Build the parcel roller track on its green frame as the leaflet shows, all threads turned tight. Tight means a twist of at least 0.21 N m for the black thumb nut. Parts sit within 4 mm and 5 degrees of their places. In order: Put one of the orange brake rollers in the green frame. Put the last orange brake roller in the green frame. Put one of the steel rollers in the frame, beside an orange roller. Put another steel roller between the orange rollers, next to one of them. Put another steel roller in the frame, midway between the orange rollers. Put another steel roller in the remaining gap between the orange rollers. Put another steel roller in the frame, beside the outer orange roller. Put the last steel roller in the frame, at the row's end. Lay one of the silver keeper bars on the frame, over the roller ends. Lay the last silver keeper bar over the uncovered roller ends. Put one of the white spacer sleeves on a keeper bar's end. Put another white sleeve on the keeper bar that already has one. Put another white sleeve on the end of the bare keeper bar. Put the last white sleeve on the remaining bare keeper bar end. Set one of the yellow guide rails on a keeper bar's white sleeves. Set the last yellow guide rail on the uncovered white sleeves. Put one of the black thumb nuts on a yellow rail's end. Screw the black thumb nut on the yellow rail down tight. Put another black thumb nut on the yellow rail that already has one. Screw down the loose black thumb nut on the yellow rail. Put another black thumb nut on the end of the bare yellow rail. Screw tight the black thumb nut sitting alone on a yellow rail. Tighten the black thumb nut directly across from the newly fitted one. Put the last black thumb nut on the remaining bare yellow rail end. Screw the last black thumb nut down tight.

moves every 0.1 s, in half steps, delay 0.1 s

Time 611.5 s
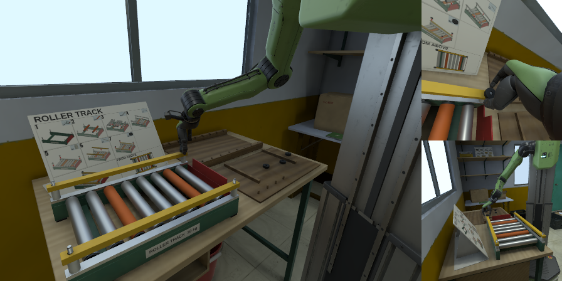C520 R476581443499600501471499596020t515522624i515571625m506543574r490540565e552507436

R504498500500476500500
R502500499500470500500
R499500498500468500500
R500500500500468500500
R500500500500472500500
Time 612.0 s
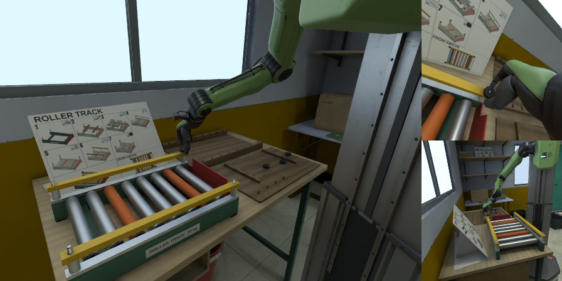C520 R477581443500600501449499586020t515522624i515571625m506543574r490540566e555502440

R500500500500478500500
R501500497500486500500
hold
hold
Rt500504500i500496500
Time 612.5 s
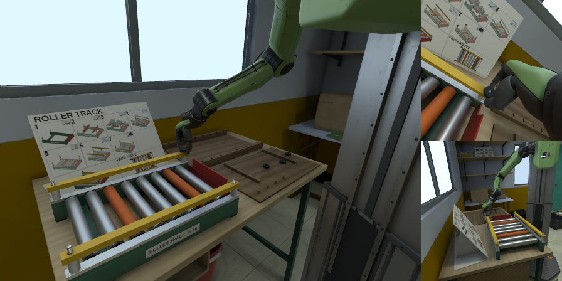C520 R477581443500600501435499576020t515522624i515571625m506543574r490540566e556498443

Rt500508500i500492500
Rt501509498i501491498m500500499r500500499
Rt502520494i503481493m500500497r500500497
Rt503532488i505471487
Rt503533486i505469486m500500497r500500497
